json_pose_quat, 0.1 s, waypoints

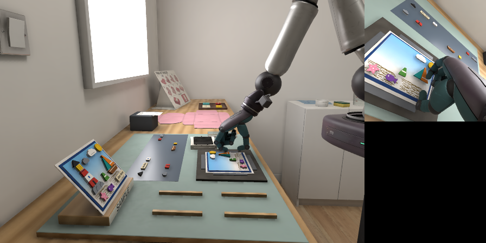R 418 -131 851, -6 2 -100, 96 -28 -6, 16, tips 17 26 107, 17 69 109, 6 44 74, -10 40 66, -21 39 59. Base. Camera 703 597 1123, -16 -96 -22, -99 17 -2
{"arm": {"position": [0.418, -0.131, 0.851], "rotation": [0.026, -0.800, -0.599, 0.018], "gripper": 0.016, "thumb": [0.017, 0.026, 0.107], "index": [0.017, 0.069, 0.109], "middle": [0.006, 0.044, 0.074], "ring": [-0.010, 0.040, 0.066], "little": [-0.021, 0.039, 0.059]}, "base": [0.000, 0.000, 0.000]}

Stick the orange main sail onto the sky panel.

{"arm": {"position": [0.453, -0.158, 0.871], "rotation": [0.028, -0.800, -0.599, 0.019], "gripper": 0.014, "thumb": [0.017, 0.028, 0.106], "index": [0.017, 0.068, 0.107], "middle": [0.006, 0.044, 0.071], "ring": [-0.010, 0.040, 0.063], "little": [-0.021, 0.039, 0.056]}}
